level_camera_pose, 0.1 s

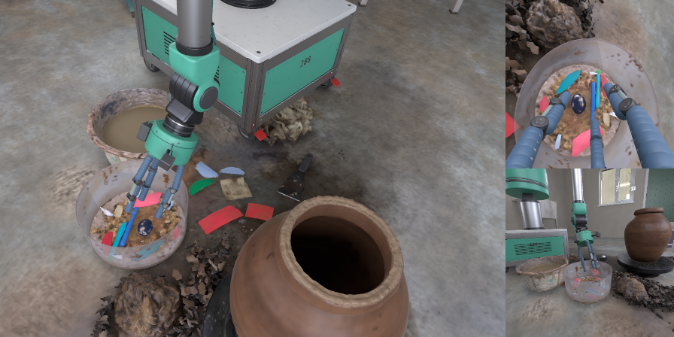R -178 735 521, -36 84 -41, -63 -54 -55, 64. Camera 855, 7 74 66, 100 -10 0
R456684380464584459437446445064

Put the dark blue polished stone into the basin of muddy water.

R455690380462585463437447443064
